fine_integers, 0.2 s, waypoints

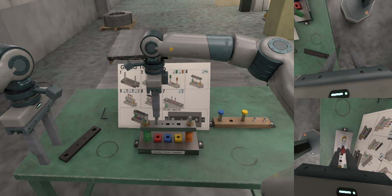R 623 34 1036, 0 0 -100, 94 -34 0, 23. L 486 379 1088, 0 0 -100, -94 34 0, 57. Base. Camera 45 193 1485, 82 -18 -54, -26 -96 -7
62272,3352,103566,25711,18044,6,2287,48571,37893,108764,-18066,25676,65,5732,0,0,0

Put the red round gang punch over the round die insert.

62299,3258,102970,25724,18037,2,0,48572,37888,108765,-18066,25676,63,5732,5,-8,3
